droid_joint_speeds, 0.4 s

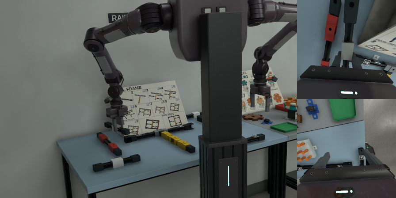R joints 75 84 -119 112 -49 -16 13, 298 -388 151, 0 0 -100, -99 -17 0, 110. L joints 69 52 -116 77 -45 -4 -38, 439 364 76, 0 0 -100, 44 -90 0, 30. Torso joints 900. Base. Camera -1293 496 602, 96 -17 -21, -19 -98 -6

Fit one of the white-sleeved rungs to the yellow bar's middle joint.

[0.00, -0.01, 0.00, -0.01, 0.00, 0.00, 0.00, 0.00, -0.27, 0.12, 0.24, 0.70, -0.07, -0.60, 1.71, 1.00, 0.002, 0.000, 0.000, 0.000]
